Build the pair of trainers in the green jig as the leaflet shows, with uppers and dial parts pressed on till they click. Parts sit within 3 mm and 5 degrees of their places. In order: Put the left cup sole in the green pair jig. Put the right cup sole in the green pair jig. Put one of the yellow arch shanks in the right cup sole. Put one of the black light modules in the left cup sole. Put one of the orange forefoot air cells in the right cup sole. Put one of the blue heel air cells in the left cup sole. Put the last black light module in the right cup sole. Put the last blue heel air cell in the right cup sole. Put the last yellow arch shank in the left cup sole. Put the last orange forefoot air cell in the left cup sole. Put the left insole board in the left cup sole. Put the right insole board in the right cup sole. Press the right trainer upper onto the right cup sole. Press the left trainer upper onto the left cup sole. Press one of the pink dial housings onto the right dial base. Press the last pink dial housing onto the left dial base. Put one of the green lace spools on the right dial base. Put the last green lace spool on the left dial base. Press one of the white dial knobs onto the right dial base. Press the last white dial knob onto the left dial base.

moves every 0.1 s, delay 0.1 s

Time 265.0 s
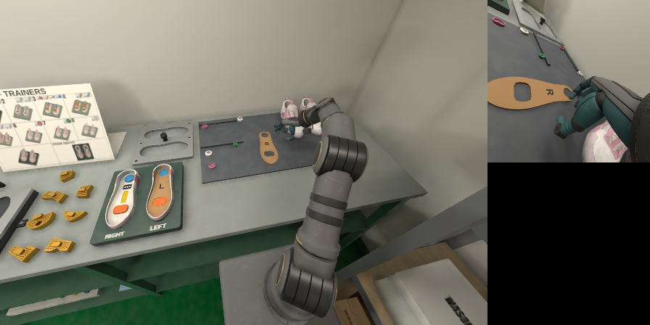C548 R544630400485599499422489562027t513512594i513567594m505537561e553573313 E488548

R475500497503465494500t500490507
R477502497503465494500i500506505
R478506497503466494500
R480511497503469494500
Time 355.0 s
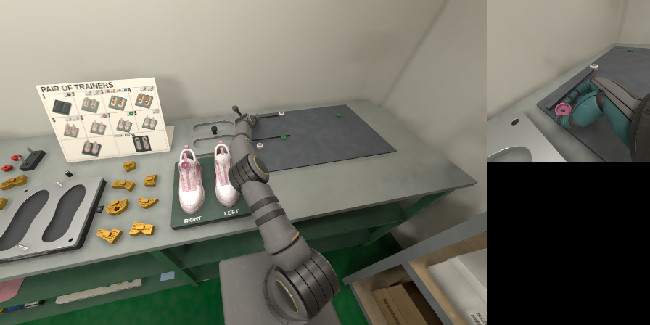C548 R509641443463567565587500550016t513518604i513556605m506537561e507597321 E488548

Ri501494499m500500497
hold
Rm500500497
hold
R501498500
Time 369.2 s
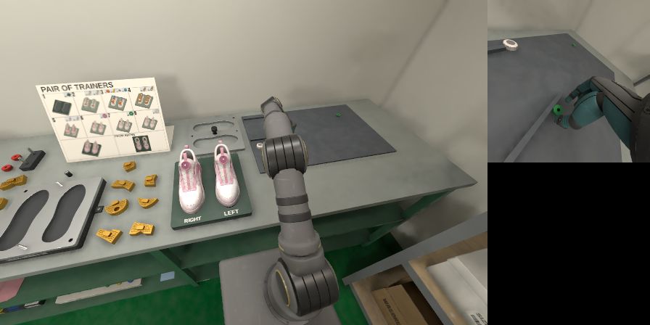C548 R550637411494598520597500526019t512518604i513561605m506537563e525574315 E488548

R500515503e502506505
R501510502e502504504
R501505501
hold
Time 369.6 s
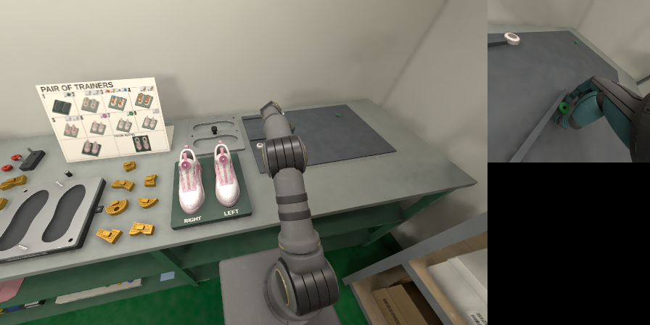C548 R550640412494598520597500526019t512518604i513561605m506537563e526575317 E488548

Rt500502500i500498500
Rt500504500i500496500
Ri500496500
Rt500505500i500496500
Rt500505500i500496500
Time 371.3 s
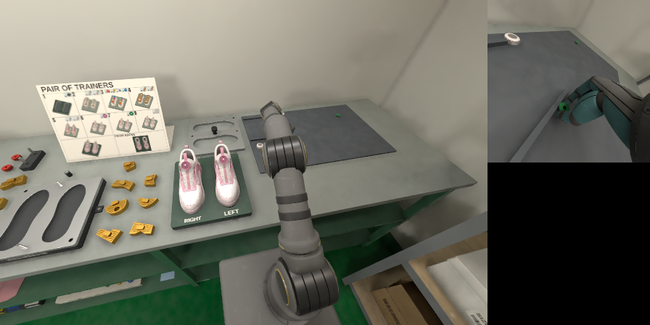C548 R550640412494598520597500526006t513525604i513551605m506537559e526575317 E488548

hold
R501501500m500500497
R501497500
R501492500
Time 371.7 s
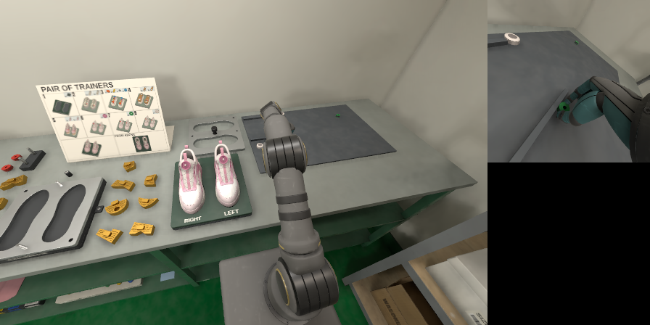C548 R550640412494598520597500526006t513525604i513551605m506537556e526575317 E488548

R500480500t500505499
R500473500t501503499i500496499m500500501
R500477500
Rt501504499m500500502
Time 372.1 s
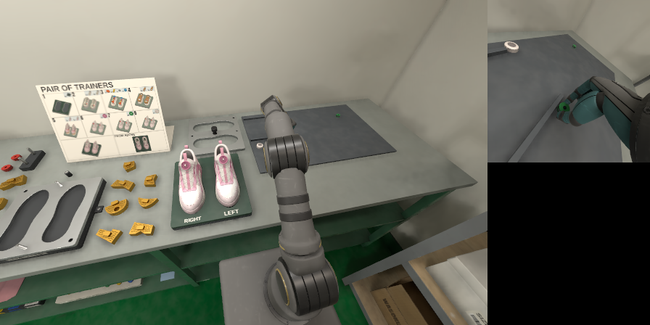C548 R550634412494598520597500526007t513525604i513551605m506537555e526574316 E488548

hold
hold
hold
B500497500
B500489500
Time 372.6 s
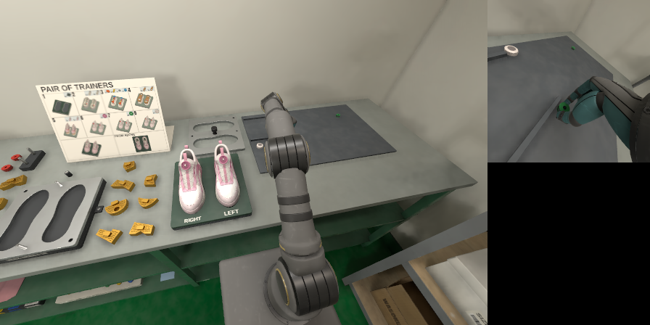C548 R550632412494598520597500526007t513525604i513551605m506537556e527573315 E488548

B500476500
B500464500
B500453500
B500445499
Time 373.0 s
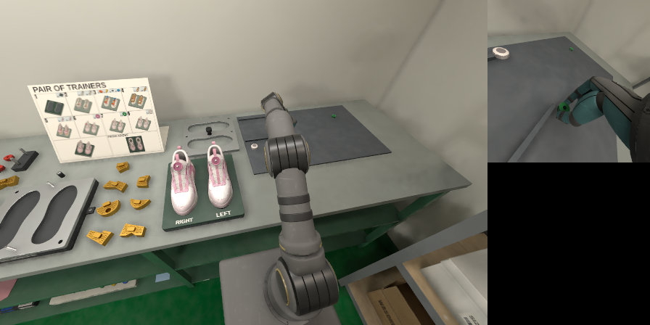C548 R551632412495598520597500526007t513525604i513551605m506537556e530573316 E488548

B500439499
B500436499
B500435500
B500437500
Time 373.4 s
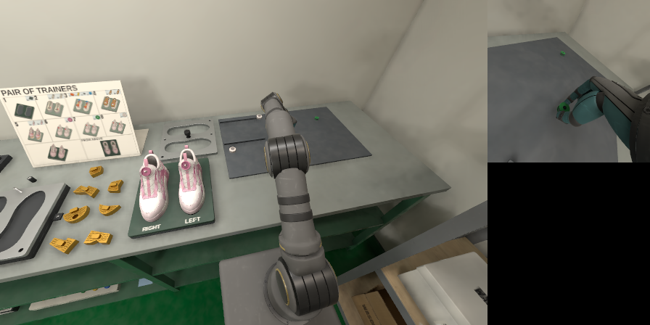C548 R550632412494598520597500526007t513525604i513551605m506537556e527573315 E488548

B500442500
B500449499
B500458499
B500470500
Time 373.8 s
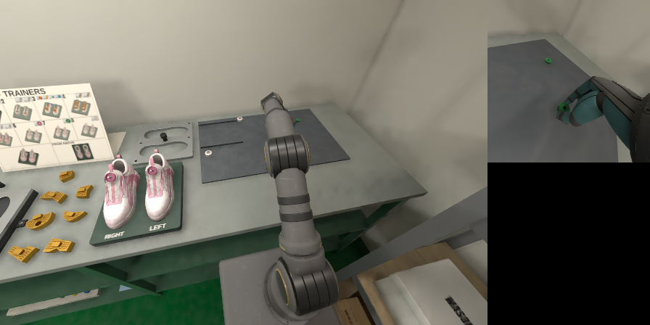C548 R550632412494598520597500526007t513525604i513551605m506537556e526573315 E488548

B500483500
hold
hold
hold
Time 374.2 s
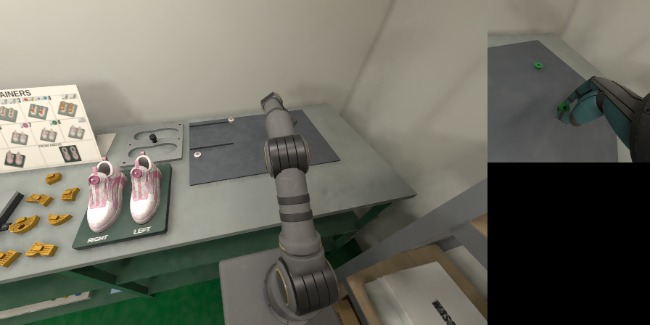C548 R550632412494598520597500526007t513525604i513551605m506537556e526573315 E488548

hold
hold
hold
R489497501501498499500
R475494501501495498500
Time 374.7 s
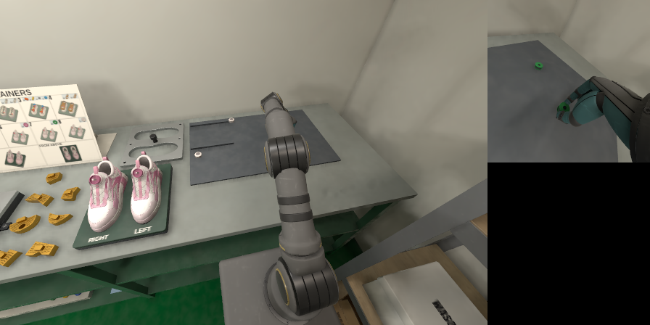C548 R550632412494598520597500526007t513525604i513551605m506537556e527573315 E488548

R455490502503491496500
R440488503503488495500
R430486502504486495500
R427485500505486495500
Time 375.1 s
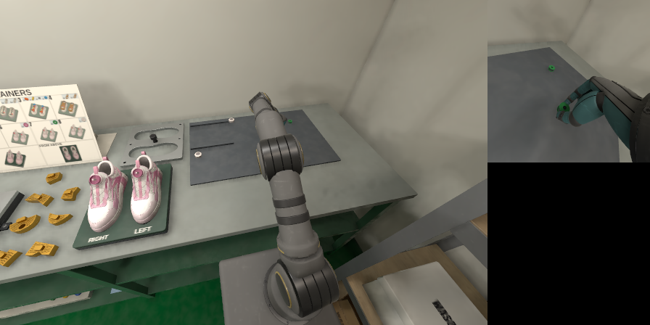C548 R537629412496597522594495535007t513525604i513551605m506537556e521572313 E488548

R426485496505486495500
R427485493505486495500
R428485489505486495500
R428484486506486495500
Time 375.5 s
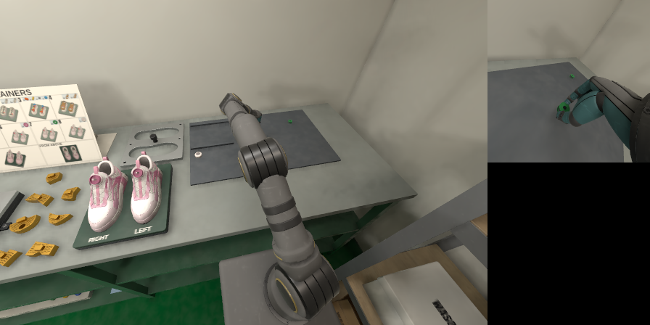C548 R510624411498596528585487550007t513525604i513551605m506537556e512572309 E488548

R429484483506486496500
R430485480506486496500
R432486476506486496500
R432486473506486496500
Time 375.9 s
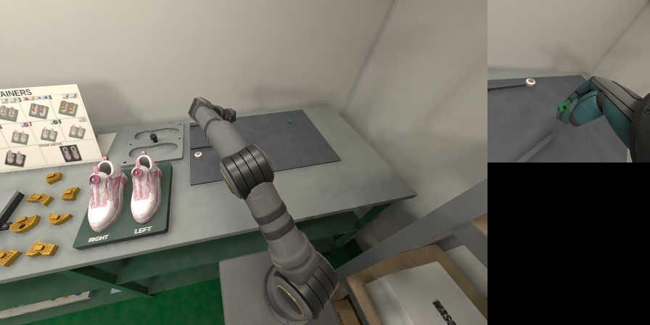C548 R484618406499594534574478563007t513525604i513552605m506537556e504572303 E488548

R434485469506486497500
R435485467506486497500
R437485463507486498500
R439486461507486498500
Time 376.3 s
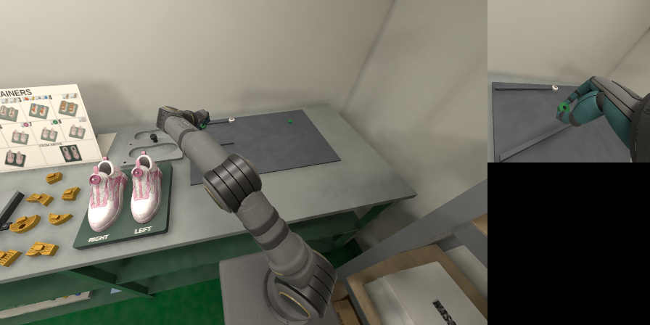C548 R460613395496591541561470573007t513525604i513552605m506537556e498571296 E488548

R441486458507486498500
R443486456506486498500
R446486453506487499500
R448486450507487499500
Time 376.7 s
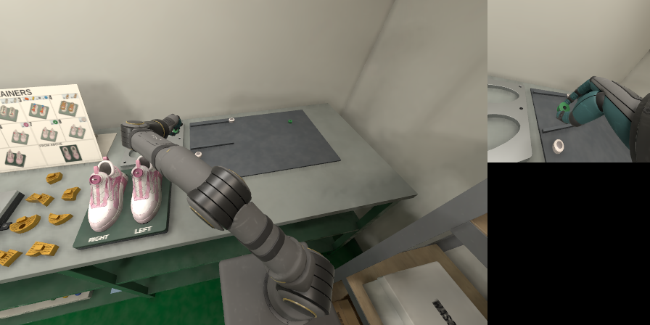C548 R438608381491588548547461580007t513525604i513552605m506537556e493571288 E488548

R450486447507487499500
R452486445507486499500
R455486443507486500500e496498480
R458486442507486500500e497499480
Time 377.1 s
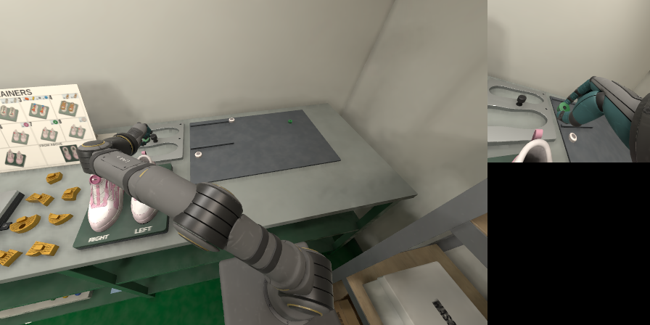C548 R419603362484583553533454582007t513525604i513552605m506537556e490571279 E488548

R461486440507487501500e497499478
R464487438506487501500
R466489437506487501500
R469493441506488501500
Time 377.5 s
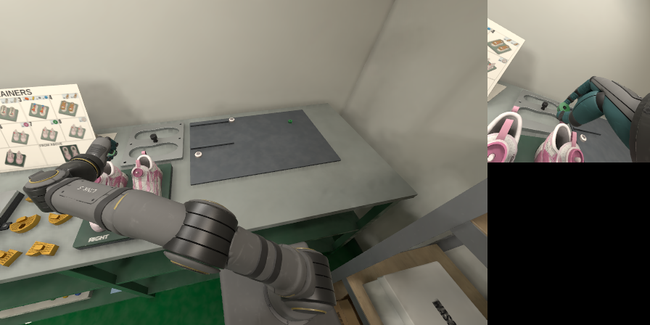C548 R402597337473578557517446582007t513525604i513552605m506537556e489570269 E488548

R476508457505490500500
R485523476503494500500
R493528493
R498524500500499501500
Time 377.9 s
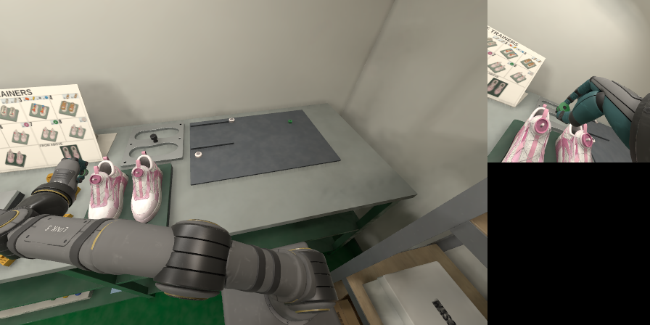C548 R394599323467575558509442581007t513525604i513552605m506537556e487572265 E488548

R500514503
hold
hold
hold
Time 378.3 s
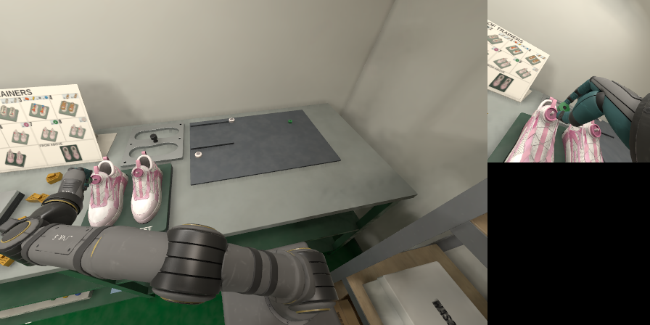C548 R393606323466574558509441581007t513525604i513552605m506537556e486573265 E488548

hold
hold
R502499501
R502499502
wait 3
